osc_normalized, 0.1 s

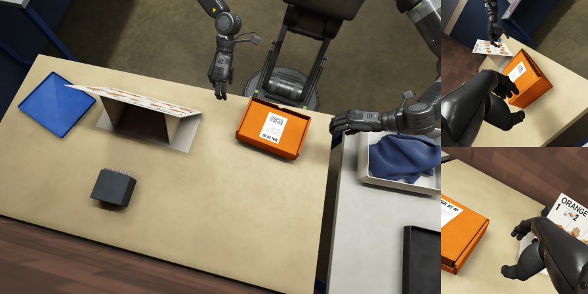R 485 -208 967, 13 17 -98, 99 -2 13, 62, tips 14 8 124, 23 85 126, 6 85 125, -10 40 66, -21 39 59. L 492 224 978, 17 -19 -97, 5 98 -18, 36, tips 15 -22 124, 22 -72 125, 3 -75 125, -13 -78 122, -28 -79 110. Base. Camera 964 -20 1818, -29 -14 -95, -38 93 -2

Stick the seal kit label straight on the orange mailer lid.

[0.001, -0.002, -0.001, 0.000, 0.000, 0.000, -0.30, 0.000, 0.000, 0.000, 0.000, 0.000, 0.000, 0.000, 0.000, 0.000, 0.000, 0.000, 0.000, 0.000, 0.000, 0.000, 0.001, -0.002, 0.000, 0.000, 0.000, 0.000, -0.49, 0.002, 0.019, 0.001, -0.007, -0.023, 0.002, 0.004, -0.016, 0.000, 0.000, -0.013, 0.000, 0.000, -0.011, -0.005, 0.000, 0.000, 0.000]
